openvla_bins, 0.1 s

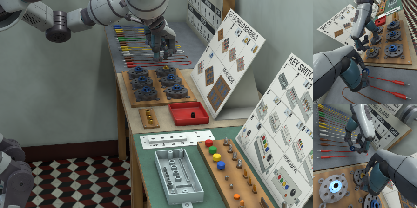R 28 -168 2017, 1 92 40, 59 -33 74, 7, tips 24 39 133, 26 78 136, 9 54 93. L 2 -225 2138, 1 92 39, -71 -27 65, 6, tips 24 -38 134, 27 -74 136, 8 -55 83. Base. Camera 707, -1 -92 -40

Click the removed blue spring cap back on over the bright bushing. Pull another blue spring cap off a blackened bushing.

115 130 117 127 123 127 34 128 125 129 128 131 128 128 128 128 130 131 122 128 128 128 0 128 128 128 128 128 128 128 128 128 128 128 128
